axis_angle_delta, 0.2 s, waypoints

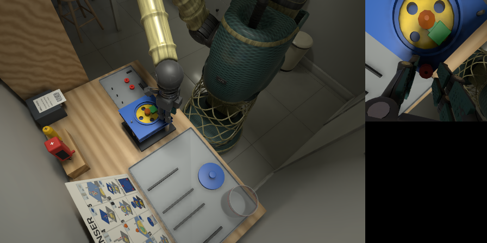R 583 -52 165, -1 0 -100, -99 -16 0, 34. Camera 916 192 879, -42 -22 -88, -60 80 9

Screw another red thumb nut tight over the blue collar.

position: -0.2 -0.6 1.1; rotation: 0.00 0.00 1.00 3.0
